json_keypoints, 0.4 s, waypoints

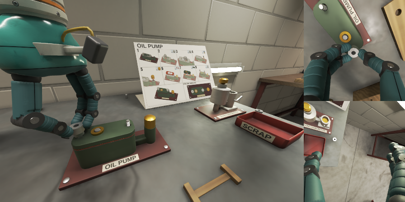R 474 -409 1134, 53 -20 -82, 52 -70 50, 126, tips 0 -75 146, 12 74 147, -12 74 147. L 346 132 914, 0 1 -100, -96 27 0, 10, tips 0 15 145, 12 -13 146, -12 -12 146. Base. Camera 197 -1 1022, 92 -1 -39, -2 -100 0
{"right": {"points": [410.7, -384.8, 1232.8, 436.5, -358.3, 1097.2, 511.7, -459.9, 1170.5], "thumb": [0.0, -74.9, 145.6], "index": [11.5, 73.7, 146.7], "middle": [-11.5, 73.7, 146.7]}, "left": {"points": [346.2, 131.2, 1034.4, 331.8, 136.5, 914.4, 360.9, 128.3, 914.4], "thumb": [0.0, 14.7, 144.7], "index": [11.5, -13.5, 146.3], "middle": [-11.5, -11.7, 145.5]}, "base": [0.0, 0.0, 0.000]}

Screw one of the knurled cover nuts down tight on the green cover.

{"right": {"points": [411.5, -384.1, 1232.1, 437.2, -357.5, 1096.6, 512.1, -459.6, 1169.5], "index": [11.5, 73.6, 146.8], "middle": [-11.5, 73.6, 146.8]}, "left": {"points": [349.1, 132.9, 1034.4, 345.0, 143.1, 914.4, 352.8, 124.7, 914.3], "thumb": [0.0, 1.9, 139.3], "index": [11.5, -3.4, 142.3], "middle": [-11.5, -4.3, 142.7]}, "base": [0.4, 0.0, 0.000]}
